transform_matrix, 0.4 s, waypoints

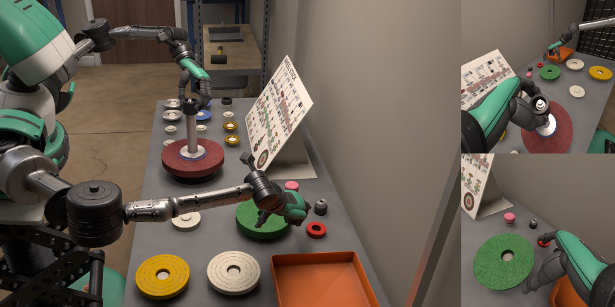R 670 -286 862, -7 34 -94, 98 20 0, 96, tips 15 -12 123, 24 105 124, 6 106 125, -10 40 66, -21 39 60. L 504 86 1021, -27 -38 -89, -79 61 -1, 38, tips 14 -18 124, 24 -71 125, 5 -72 126, -10 -43 56, -22 -42 51. Base. Camera 371 -1066 1574, 18 83 -53, 98 -21 0
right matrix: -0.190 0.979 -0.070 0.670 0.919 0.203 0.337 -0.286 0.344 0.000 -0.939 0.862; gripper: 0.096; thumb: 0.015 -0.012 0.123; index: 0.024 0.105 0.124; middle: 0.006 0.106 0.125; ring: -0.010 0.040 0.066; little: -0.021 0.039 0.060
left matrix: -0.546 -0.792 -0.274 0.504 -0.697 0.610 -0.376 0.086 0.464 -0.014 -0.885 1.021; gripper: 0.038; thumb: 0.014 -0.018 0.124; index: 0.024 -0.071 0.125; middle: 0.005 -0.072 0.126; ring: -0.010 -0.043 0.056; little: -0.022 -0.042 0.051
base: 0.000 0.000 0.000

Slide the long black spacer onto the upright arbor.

right matrix: -0.190 0.979 -0.070 0.671 0.920 0.203 0.337 -0.286 0.344 -0.001 -0.939 0.862; thumb: 0.016 -0.013 0.123; index: 0.024 0.106 0.125; middle: 0.005 0.106 0.125; ring: -0.010 0.041 0.066
left matrix: -0.545 -0.792 -0.273 0.504 -0.698 0.610 -0.375 0.086 0.463 -0.013 -0.886 0.967; gripper: 0.023; thumb: 0.016 -0.048 0.116; index: 0.022 -0.057 0.121; middle: 0.006 -0.056 0.120; little: -0.021 -0.041 0.052
